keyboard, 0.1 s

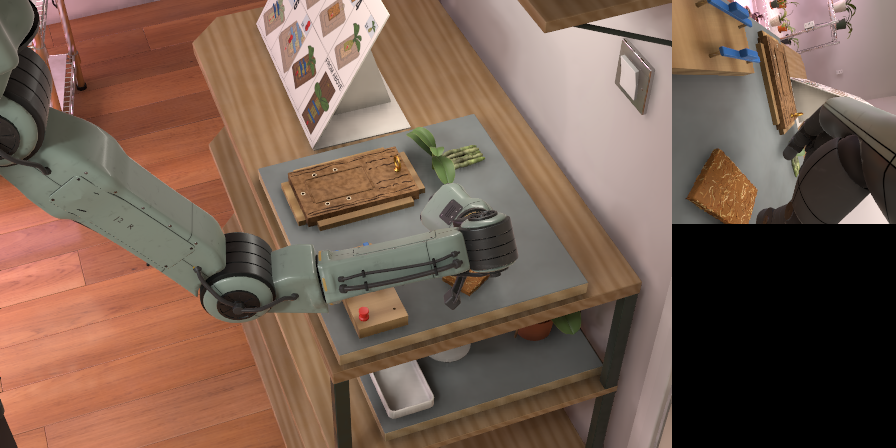R 159 1278 1232, 39 79 46, -66 -10 74, 43, tips 19 14 148, 19 99 150, 8 52 90, -14 48 79. Base. Camera 1372, -3 71 70, 100 4 0

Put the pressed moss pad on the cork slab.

> d3 f4 s4 k1 q2 l2
